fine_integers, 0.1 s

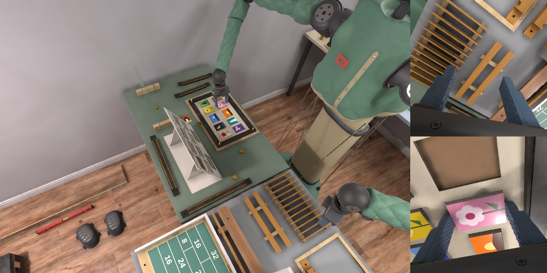R 436 -504 28, 0 27 -96, -100 -1 0, 67. L 504 409 333, 0 0 -100, 92 39 0, 58. Base. Camera 1039 434 1267, -25 -50 -83, -89 45 1
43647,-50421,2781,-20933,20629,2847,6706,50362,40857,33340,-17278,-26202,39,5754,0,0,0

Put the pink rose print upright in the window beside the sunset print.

43650,-50423,2842,-20933,20633,2844,7706,50360,40846,33344,-17278,-26202,37,5754,0,1,-1
